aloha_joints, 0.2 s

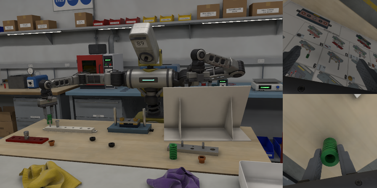R joints 96 108 -95 87 -92 90 -80, 241 -633 47, 0 0 -100, 86 -51 0, 29. L joints 148 79 -116 131 -61 107 -107, 270 301 207, 0 0 -100, -33 95 0, 110. Torso joints 392. Base. Camera 1576 312 467, -95 -23 -19, -23 97 -4
[2.592, 1.380, -2.022, 2.294, -1.064, 1.864, -1.863, 1.00, 1.668, 1.877, -1.662, 1.510, -1.600, 1.574, -1.402, 0.27, 0.392, 0.000, 0.000, 0.000]

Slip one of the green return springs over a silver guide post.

[2.592, 1.380, -2.022, 2.294, -1.063, 1.864, -1.863, 1.00, 1.667, 1.878, -1.661, 1.511, -1.600, 1.573, -1.401, 0.17, 0.392, 0.000, 0.000, 0.000]
